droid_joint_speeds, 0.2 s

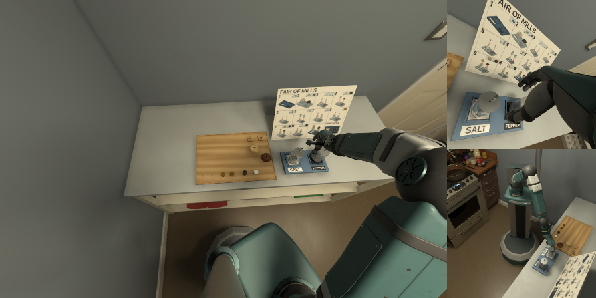R joints -37 40 105 -3 2, 528 367 196, 0 2 -100, 82 58 1, 64, tips 15 7 125, 24 86 126, 6 86 126. Torso joints 772. Base. Head 62 62. Camera -30 230 885, 22 42 -88, 88 -47 0

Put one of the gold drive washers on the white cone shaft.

[-0.32, -0.21, 0.43, -0.20, 0.07, 0.33, 0.000, 0.000, 0.000, 0.000, 0.000, 0.000, 0.000, 0.000, 0.000, 0.000, 0.000, 0.000, 0.00, 0.00, 0.00]
